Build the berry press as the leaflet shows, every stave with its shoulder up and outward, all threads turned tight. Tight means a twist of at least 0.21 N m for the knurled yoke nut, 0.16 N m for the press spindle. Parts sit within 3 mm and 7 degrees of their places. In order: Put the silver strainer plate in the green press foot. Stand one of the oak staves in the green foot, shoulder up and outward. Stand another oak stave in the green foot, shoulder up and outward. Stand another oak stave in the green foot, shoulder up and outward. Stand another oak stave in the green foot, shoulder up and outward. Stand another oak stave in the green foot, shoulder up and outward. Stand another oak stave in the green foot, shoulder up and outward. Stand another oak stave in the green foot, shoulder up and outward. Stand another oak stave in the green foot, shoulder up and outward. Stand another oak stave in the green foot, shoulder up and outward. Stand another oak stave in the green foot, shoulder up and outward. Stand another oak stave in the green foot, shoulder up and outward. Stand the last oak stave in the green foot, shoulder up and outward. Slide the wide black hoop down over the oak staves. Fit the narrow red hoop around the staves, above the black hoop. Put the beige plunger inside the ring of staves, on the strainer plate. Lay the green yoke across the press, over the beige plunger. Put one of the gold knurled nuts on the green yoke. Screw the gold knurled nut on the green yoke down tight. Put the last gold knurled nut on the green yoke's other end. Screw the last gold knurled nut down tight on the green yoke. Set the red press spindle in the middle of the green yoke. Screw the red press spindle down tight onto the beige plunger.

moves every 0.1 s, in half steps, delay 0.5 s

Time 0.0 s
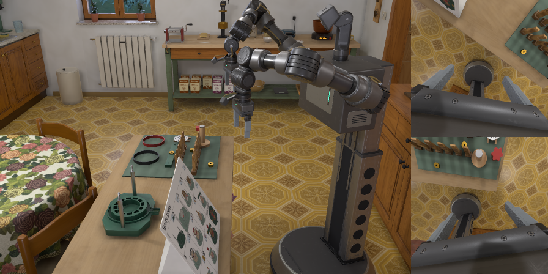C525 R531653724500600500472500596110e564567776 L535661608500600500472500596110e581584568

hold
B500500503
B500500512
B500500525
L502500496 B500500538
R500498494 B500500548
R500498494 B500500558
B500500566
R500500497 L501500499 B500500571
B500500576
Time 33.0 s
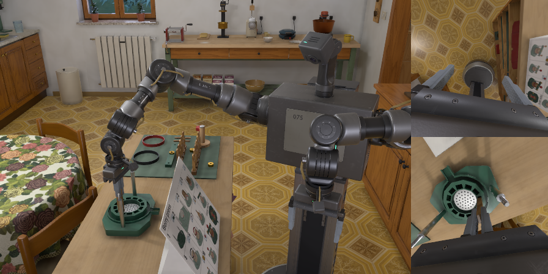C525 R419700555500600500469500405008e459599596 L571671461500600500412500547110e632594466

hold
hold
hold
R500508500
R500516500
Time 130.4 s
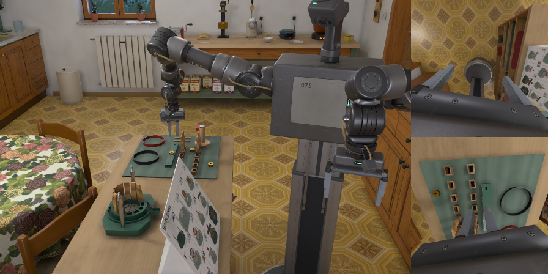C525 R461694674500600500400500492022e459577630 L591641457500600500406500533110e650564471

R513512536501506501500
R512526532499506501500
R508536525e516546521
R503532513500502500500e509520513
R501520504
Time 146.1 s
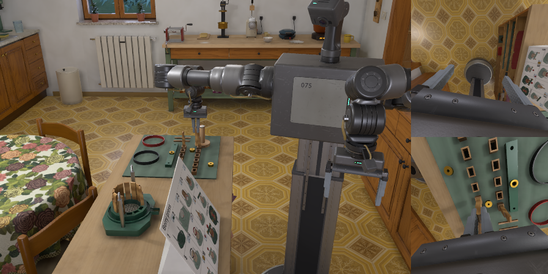C525 R485696688500600501400500509009e458608638 L592641457500600500406500533110e650564471

R461476398500504500500e500432409
R461474398500506500500e506438407
R461474398500506500500e510440403
R461476398499506499500
R461476398e529432418
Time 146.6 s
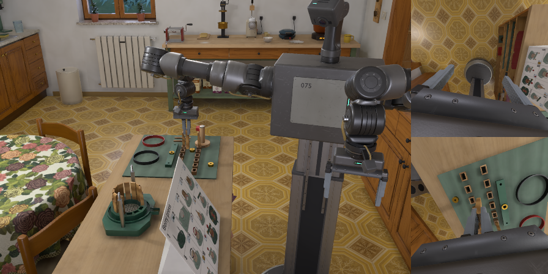C525 R474688662500600500401500514008e452587615 L591641457500600500406500533110e650564471

R459474400500504500500
R459474400500506500500
R461476401500506500500e539452426
R461476398499504499500e543446443
R461474398497504500500e546440465
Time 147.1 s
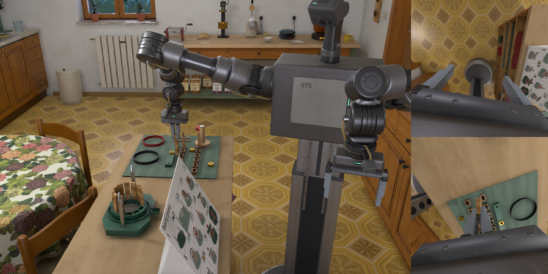C525 R465683637500600500402500519008e454574594 L591641457500600500406500533110e650564471

R459474400499506501500e546438486
R461476401500506500500e541444498
R461476401500504500500e535452512
R458474398500504500500e526460523
R458474398500506500500e516472521
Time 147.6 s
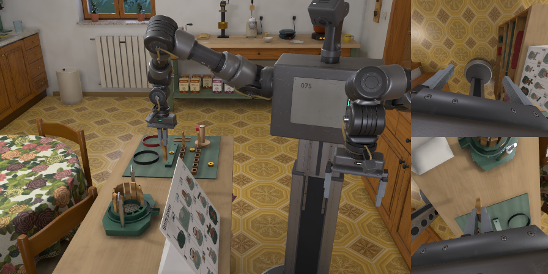C525 R453675607500600500403500523008e467555573 L591641457500600500406500533110e650564471

R459478400500506500500e505486514
R462486406500504503500e495502515
R469508423499504501500e478522517
R479538446e461542519
R489568472e446562529
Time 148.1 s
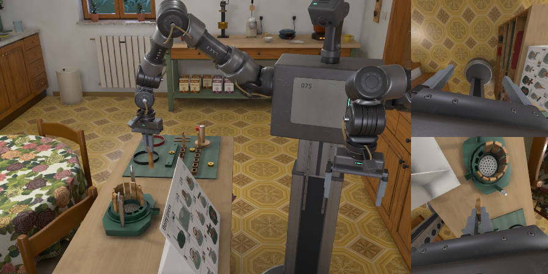C525 R442669581500600500404500528008e475544576 L591641457500600500406500533110e650564471

R495588491e440576535
R499596501e446580518
R500592503
R501576501
R503558500
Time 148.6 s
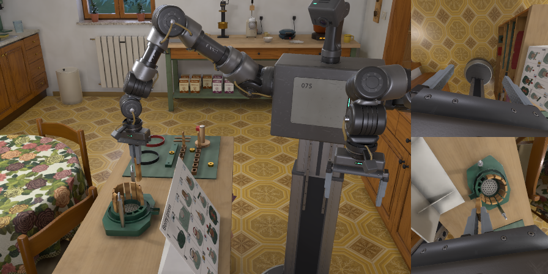C525 R436675563500600500405500531008e468551581 L592641457500600500406500533110e650564471

R503538500
R501524501
R501512501
hold
R501500499
